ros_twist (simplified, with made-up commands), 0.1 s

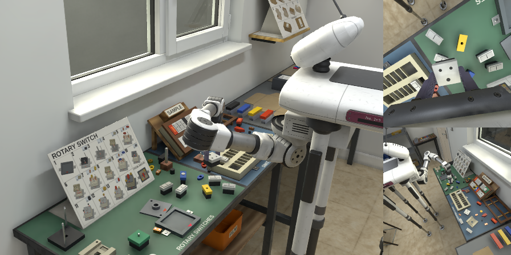R 560 -70 148, 0 1 -100, 35 94 1, 53. Base. Camera -72 1303 971, 43 -80 -42, -88 -48 3

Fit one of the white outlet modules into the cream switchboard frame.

twist: {linear: {x: -0.078, y: -0.230, z: 0.001}, angular: {x: 0.02, y: -0.01, z: 0.44}}
gripper: {position: 0.043}
cmd_vel: {linear: {x: 0.000, y: 0.000}, angular: {z: 0.00}}
